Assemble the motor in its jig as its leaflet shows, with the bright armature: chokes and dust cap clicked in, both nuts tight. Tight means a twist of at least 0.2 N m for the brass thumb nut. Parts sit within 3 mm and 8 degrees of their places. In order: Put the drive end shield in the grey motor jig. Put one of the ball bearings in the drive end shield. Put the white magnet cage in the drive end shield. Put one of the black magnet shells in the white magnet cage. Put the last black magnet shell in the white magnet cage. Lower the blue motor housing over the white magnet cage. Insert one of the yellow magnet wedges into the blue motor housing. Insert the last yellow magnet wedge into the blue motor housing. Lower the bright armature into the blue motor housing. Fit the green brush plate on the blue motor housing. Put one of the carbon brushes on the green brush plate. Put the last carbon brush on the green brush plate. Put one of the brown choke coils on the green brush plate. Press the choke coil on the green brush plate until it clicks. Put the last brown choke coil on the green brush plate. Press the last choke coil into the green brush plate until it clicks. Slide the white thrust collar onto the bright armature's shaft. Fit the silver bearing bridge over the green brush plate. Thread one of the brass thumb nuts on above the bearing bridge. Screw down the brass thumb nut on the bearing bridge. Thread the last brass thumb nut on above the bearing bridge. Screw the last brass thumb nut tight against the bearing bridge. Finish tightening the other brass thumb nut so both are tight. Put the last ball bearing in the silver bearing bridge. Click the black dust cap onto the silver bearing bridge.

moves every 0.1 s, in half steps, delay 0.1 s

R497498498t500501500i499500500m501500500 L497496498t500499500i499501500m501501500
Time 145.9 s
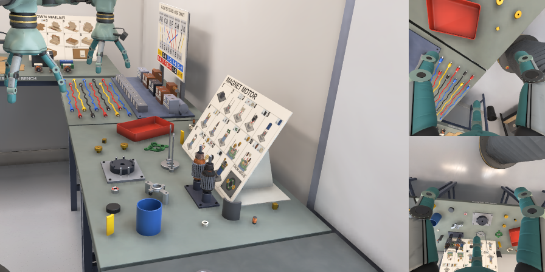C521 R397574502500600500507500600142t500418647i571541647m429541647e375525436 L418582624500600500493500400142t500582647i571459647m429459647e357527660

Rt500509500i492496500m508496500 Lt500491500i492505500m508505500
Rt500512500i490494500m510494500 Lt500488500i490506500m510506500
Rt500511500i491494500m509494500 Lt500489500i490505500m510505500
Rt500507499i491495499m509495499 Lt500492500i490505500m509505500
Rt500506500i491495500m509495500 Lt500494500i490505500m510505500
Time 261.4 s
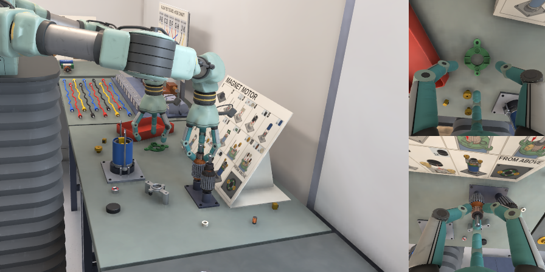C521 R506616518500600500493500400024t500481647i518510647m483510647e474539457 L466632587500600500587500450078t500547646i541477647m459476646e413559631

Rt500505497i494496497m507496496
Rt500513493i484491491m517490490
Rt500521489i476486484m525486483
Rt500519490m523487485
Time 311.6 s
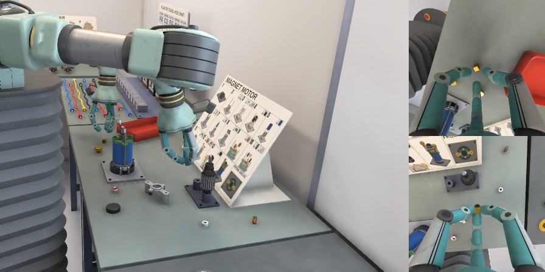C521 R495606493526596508474515405007t500487647i512508646m494503646e495532422 L424631595499599484510516598025t500520647i517490647m483490647e355565615

R436452612502494490500
R426470612504496491500
R414484608505496489500
R405492604505494489500
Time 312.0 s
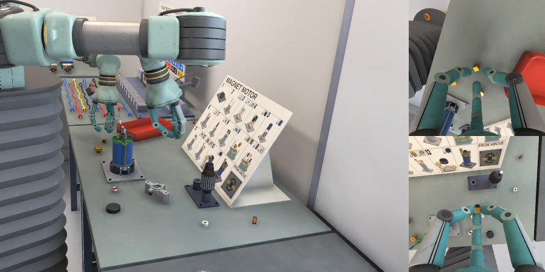C521 R485597513532594511478518404007t500487647i512508646m494503646e499526450 L424631595499599484510516598025t500520647i517490647m483490647e355565615

R396498596504494488500
R389498588504494488500
R383498579505494486500
R378500569505494486500
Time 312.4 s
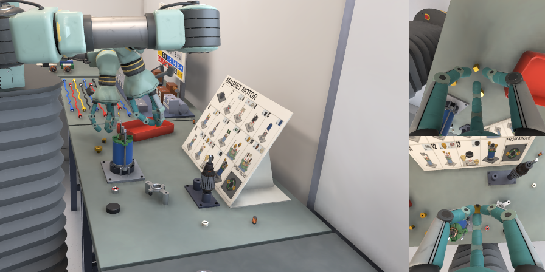C521 R469597529538591514482522404007t500487647i512508646m494503646e494525477 L424631595499599484510516598025t500520647i517490647m483490647e355565615

R377504546505494486500e425482652
R382514525505494486500e412478643
R401536501504494488500e412488622
R422558489504494488500e428512599
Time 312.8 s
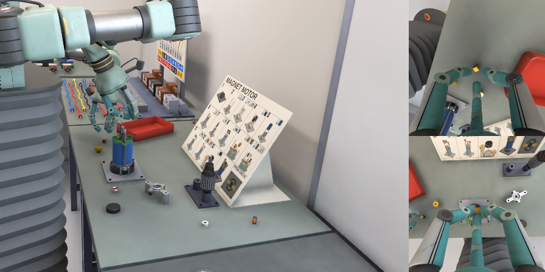C521 R452598537544588517487525404007t500487647i512508646m494503646e485523497 L424631595499599484510516598025t500520647i517490647m483490647e355565615

R452564485e446530567
R472556488e471536538
R489534492
R496516495500500500500
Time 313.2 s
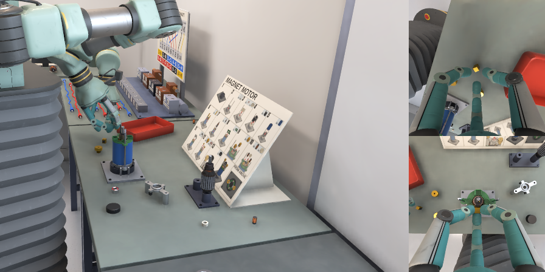C521 R441608536548585519491527404007t500487647i512508646m494503646e474527511 L424631595499599484510516598025t500520647i517490647m483490647e355565615

hold
hold
hold
hold
hold
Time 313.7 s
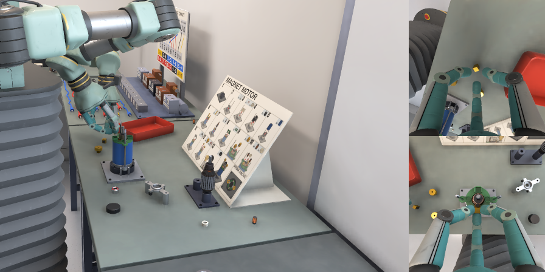C521 R441609536548585519491527404007t500487647i512508646m494503646e473527512 L424631595499599484510516598025t500520647i517490647m483490647e355565615

R502498494
hold
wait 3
R500500497500502500500
R500502497500504500500e499496502
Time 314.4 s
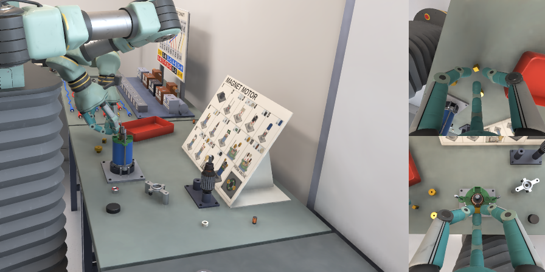C521 R441609536548585519491527404007t500487647i512508646m494503646e474527511 L424631595499599484510516598025t500520647i517490647m483490647e355565615

R500506497e494492505
R500508497e494494505
R500510497e495500504
R500508497500500503500
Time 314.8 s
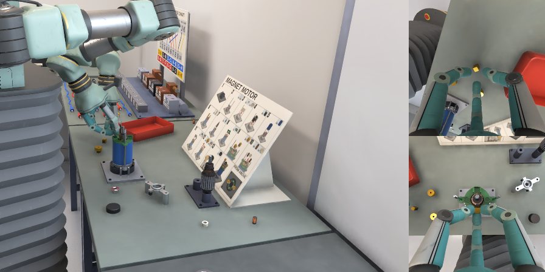C521 R442610536549585518489527404007t500487647i512508646m494503646e473526512 L424631595499599484510516598025t500520647i517490647m483490647e355565615

R501506498495500514500t500504498i495497498
R504504498492500526500
R508500499486500537500
R510498500486500541500
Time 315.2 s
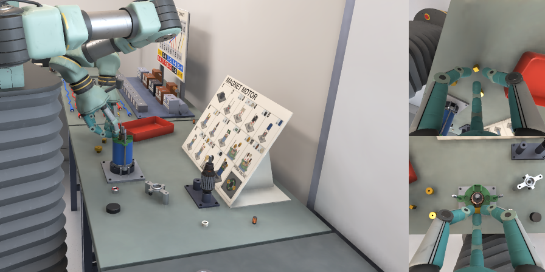C521 R441612536541590516487523404007t500487646i512509647m494503646e478528506 L424631595499599484510516598025t500520647i517490647m483490647e355565615

R507496500490500532500
hold
hold
R498498499i496495497
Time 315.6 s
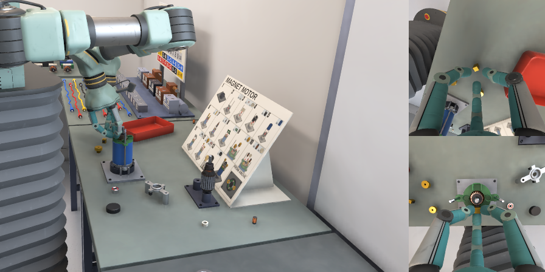C521 R442612536527596510484515402007t500487646i512509647m494503646e484530499 L424631595499599484510516598025t500520647i517490647m483490647e355565615

hold
hold
hold
Rt500502499i498498499m501500500
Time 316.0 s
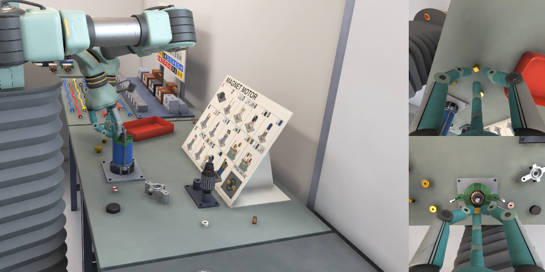C521 R442612536526596510484515402007t500487646i512508646m494503646e484531498 L424631595499599484510516598025t500520647i517490647m483490647e355565615

Rt500501500i500500501m501500500
Rt500498500i501501500m499501500
Rt500497500i502501500m497501500
Rt500496500i503502499m496502500
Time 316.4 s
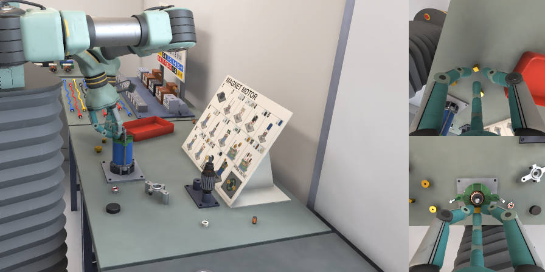C521 R442612536526596510484515402010t500485647i513510647m493504646e484531498 L424631595499599484510516598025t500520647i517490647m483490647e355565615

Rt500496500i504502500m492504500
Ri502500500
Rm494503501
hold
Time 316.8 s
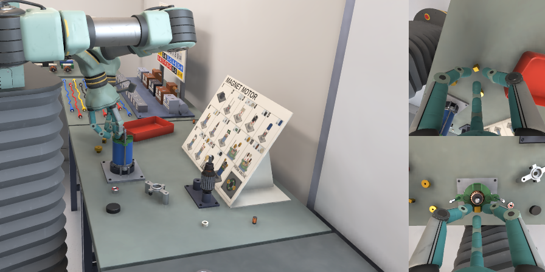C521 R442612536526596510484515402020t500482647i516511647m486508646e484531498 L424631595499599484510516598025t500520647i517490647m483490647e355565615

Ri500499500
Rm499501500
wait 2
R500484497 L500506497502502501500
R501466496 L500518497502506501500
R511434491500498500500 L500532497
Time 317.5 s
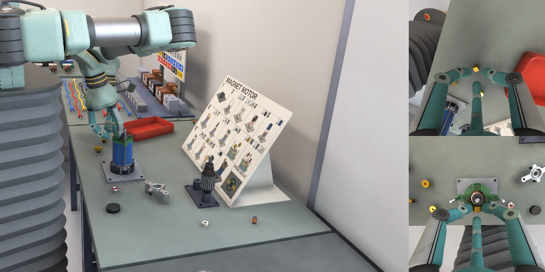C521 R442611536526596510484515402022t500481647i516510647m484509646e484529498 L424632595498599484511516598025t500520647i517490647m483490647e356566615

R524412483499498502500 L500540497
R552412468497494505500 L500538497
R578430452494492505500 L500530497t500496500i496502500m504503500
R601458439493490507500 Lt500495500i495503500m505503500
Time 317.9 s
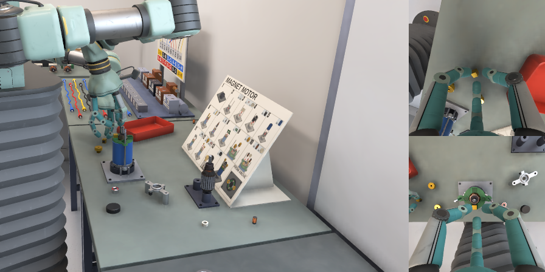C521 R447599533525596510485514402022t500481647i516510647m484509646e489519487 L424638595498599484513516598024t500520647i517490647m483490647e356569613

R616478432493488510500 Lt500495500m505503500
R623490430493488510500 L500500497t500495500i495503500m505503500
R625496426493488510500 Lt500495500i495503500m505503500
R624496428493486510500 Lt500495500i499500499m501500499
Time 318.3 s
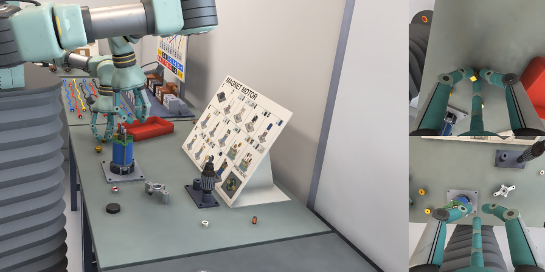C521 R463595524520598508490510401022t500481647i516510647m484509646e495517469 L424640595498599485513515598014t500514647i513493647m487493647e356569613

R624498428493486510500 Lt500495500
R625498429493486510500 Lt500495500i500499499
R625498429493486510500 Lt500495500
R624498428494486508500 Lt500499499i495502498m505502498
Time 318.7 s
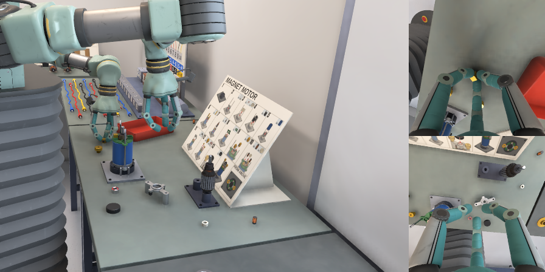C521 R486595511512599505498505400022t500481647i516510647m484509646e497518441 L424640595498599485513515598009t500507647i513493647m487493647e356570613

R624498428494486508500 Lt500499498m506503497
R624498428494486508500 Lt500498499i493503498m507504498
R623502430493488510500 Lt500498499m506503498
R619518432493488510500e498510479 L498494499m506502498
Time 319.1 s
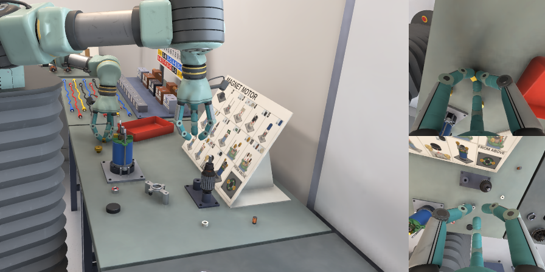C521 R504595501507600503505502400022t500481647i516510647m484509646e496519431 L424640595498599485513515598006t500506646i512494647m488494646e356570613

R615538434494488508500e502518494 L498490499i494502497
R607562438495488507500 L497482500
R597580441495488507500 L497478500
R591592447495490507500 L497478500
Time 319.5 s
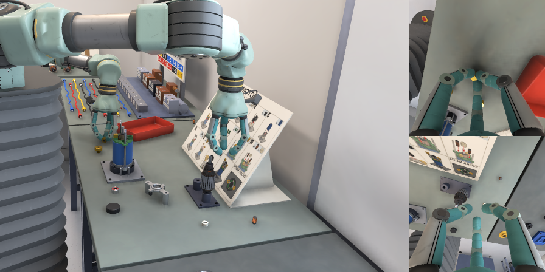C521 R523601490501600500511499401022t500481647i516510647m484509646e496522427 L424639595498599485513515598006t500506646i512494647m488494647e356569613

R585596452497490505500 L498480499
R574602457497492505500 L498486499
R562604463498492503500
R540590474 L497494500
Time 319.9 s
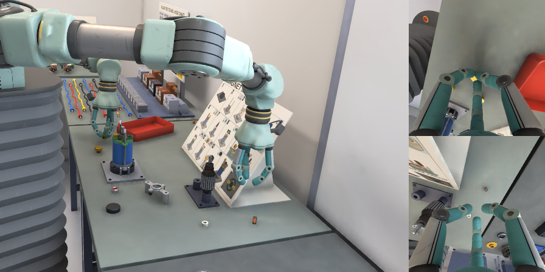C521 R538617482497600497517498401022t500481647i516510647m484509646e498531432 L424636595498599485513515598006t500506646i512494647m488494647e356567614

R520566485
R506536495
hold
R498502499
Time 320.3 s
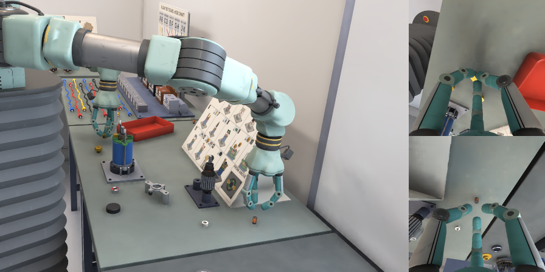C521 R543630478496600497519497402022t500481647i516510647m484509646e498539437 L424636595498599485513515598006t500506646i512494647m488494647e356567614

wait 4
R496496499
R494494501
R493494503
hold
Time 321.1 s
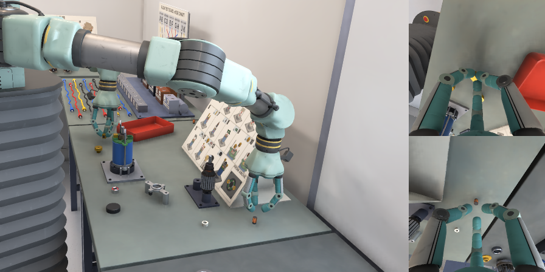C521 R543630478496600497519497402022t500481647i516510647m484509646e498540437 L424635595498599485513515598006t500506646i512494647m488494647e356567614

hold
Lm507501497
hold
hold
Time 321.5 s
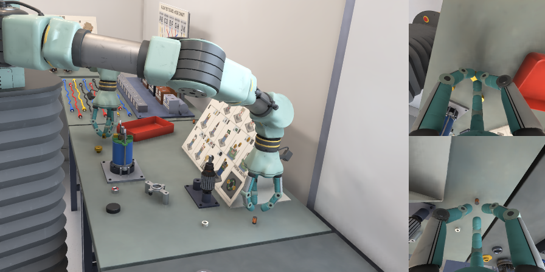C521 R543630479496600497519497402022t500481647i516510647m484509646e498539437 L424636595498599485513515598006t500506646i512494647m488494647e356567614

L504486488500506500500
L513470475499514502500t500499500m507502497
L527444455498528506500
L539424437497538508500
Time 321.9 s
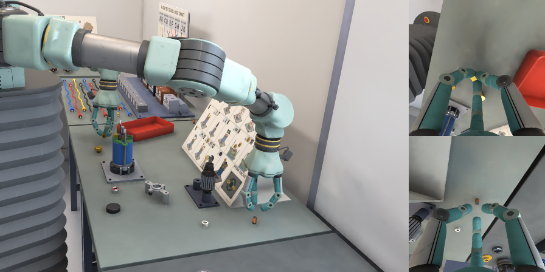C521 R543630479496600497519497402022t500481647i516510647m484509646e498539437 L425633593496599485517516597006t500506646i512494647m488494647e359565614

L546410425496546509500
R497498498 L549406420495550511500
L547404418495550511500
L549404420493550510500
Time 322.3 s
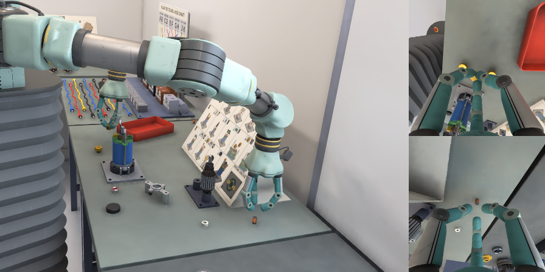C521 R543630479496600497519497402022t500481647i516510647m484509646e498539437 L432621582489598484537519591006t500506646i512494647m488494647e371558613

L547404418490550510500
L549408417489552512500
L553416410486554512500
L558432404484558513500t500499499
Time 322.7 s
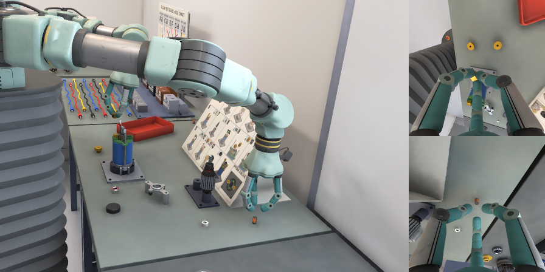C521 R543630478496600497519497402022t500481647i516510647m484509646e498539437 L440606569478596485560525576006t500506646i512494647m488494647e388546606

L564460396481560513500
L565492394479562512500
L559530402479556512500i494501498
L551556416481548509500
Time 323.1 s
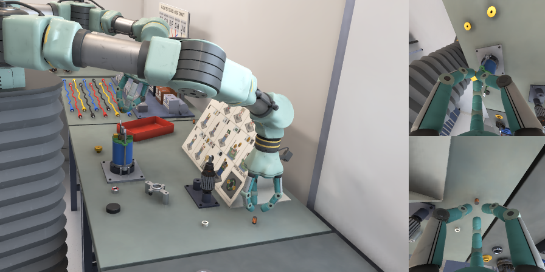C521 R543630478496600497519497402022t500481647i516510647m484509646e498539437 L450598553466593485578537550006t500506646i512494647m488494647e406538592

L533562443485534507500
L518552464490520503500
L506532485
L499514494498504499500
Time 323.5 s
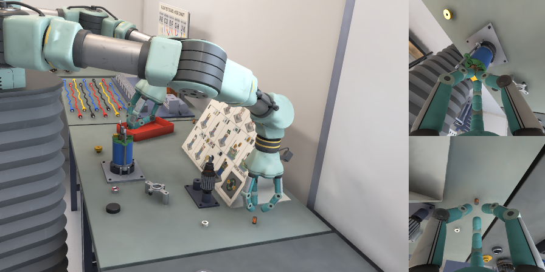C521 R543630478496600497519498402022t500481647i516510647m484509646e498539437 L457607542457589485585545528006t500506646i513494647m488494647e417542576

hold
Li493501497
L497498498501500498500
hold
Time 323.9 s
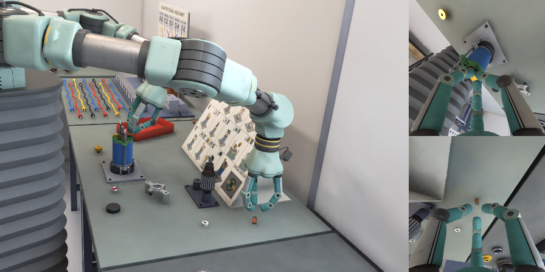C521 R543630479496600497519497402022t500481647i516510647m484509646e498539437 L457609541457589485585545526006t500506646i513494647m488494647e417543575

hold
hold
hold
L496498502500498500500
L497502500
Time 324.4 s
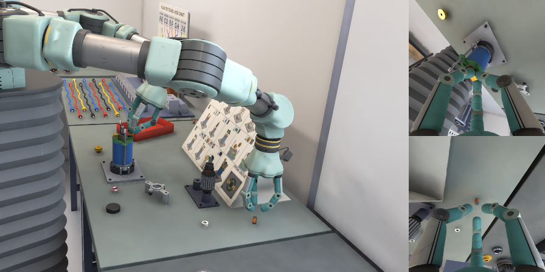C521 R543630479496600497519497402022t500481647i516510647m484509646e498539437 L457610541458589486586545526006t500506646i512494647m488494647e417543575

L496506499
L496510499
L496510499501500498500
L493506500505500486500e492516514
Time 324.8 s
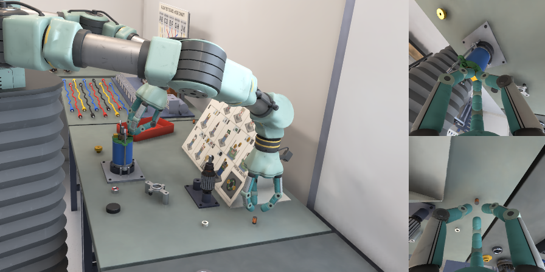C521 R543630479496600497519497402022t500481647i516510647m484509646e498539437 L457611541458589485585545527006t500506646i512494647m488494647e417545575

L490502498510500475500
L487500498514500463500
L485500497514500459500
L490496498510500468500
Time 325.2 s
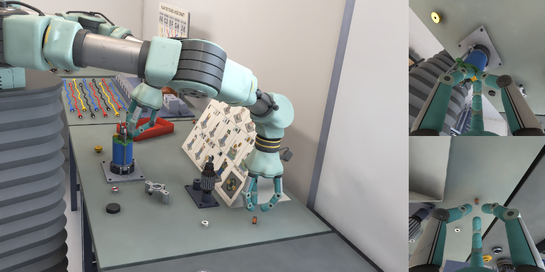C521 R543630479496600497519497402022t500481647i516510647m484509646e498539437 L456612541473596492591528529006t500506646i512494647m488494647e412547582

hold
hold
hold
hold
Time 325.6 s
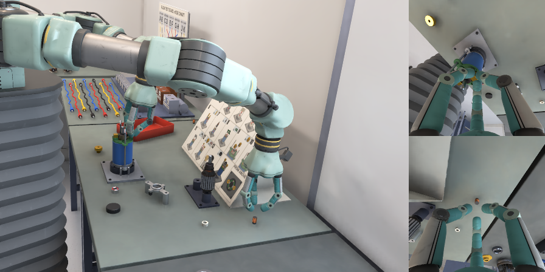C521 R543630479496600497519497402022t500481647i516510647m484509646e498539437 L456612540481598494593520530006t500506646i512494647m488494647e410547585

hold
Li497501499m503501499
Lt500501500i500501500m501500500
Lt500502500i501499500m499499500
